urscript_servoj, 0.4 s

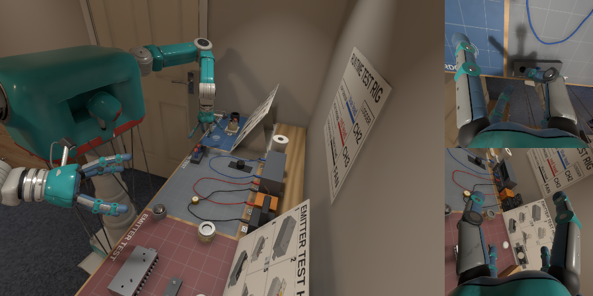R joints 26 76 -21 127 86 -30 80, 465 -223 312, 60 72 -34, 79 -60 12, 126, tips 0 -73 123, 72 0 123, 0 72 123, -72 0 123. L joints 61 85 -79 128 -99 69 30, 331 351 107, -1 0 -100, 88 -48 -1, 30, tips 0 21 123, 90 0 114, 0 -22 123, -90 0 114. Torso joints 531. Base. Camera 804 -423 664, -36 73 -58, 88 47 5
servoj([0.4454, 1.3231, -0.3637, 2.2134, 1.4938, -0.5201, 1.3982]) # right
rq_move(0) # right
set_thumb([0.000, -0.073, 0.123]) # right
set_index([0.072, 0.000, 0.123]) # right
set_middle([0.000, 0.072, 0.123]) # right
set_ring([-0.072, 0.000, 0.123]) # right
servoj([1.0712, 1.4828, -1.3839, 2.2408, -1.7309, 1.2115, 0.5208]) # left
rq_move(195) # left
set_thumb([0.000, 0.021, 0.123]) # left
set_index([0.090, 0.000, 0.114]) # left
set_middle([0.000, -0.022, 0.123]) # left
set_ring([-0.090, 0.000, 0.114]) # left
set_torso([0.531])
set_base([0.000, 0.000, 0.0000])

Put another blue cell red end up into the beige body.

servoj([0.4456, 1.3232, -0.3640, 2.2142, 1.4927, -0.5200, 1.3993]) # right
servoj([1.0856, 1.3331, -1.3762, 2.2936, -1.7990, 1.2796, 0.7303]) # left
set_thumb([0.000, 0.022, 0.123]) # left
set_index([0.093, 0.000, 0.111]) # left
set_ring([-0.093, 0.000, 0.111]) # left
set_base([0.000, 0.000, 0.0001])
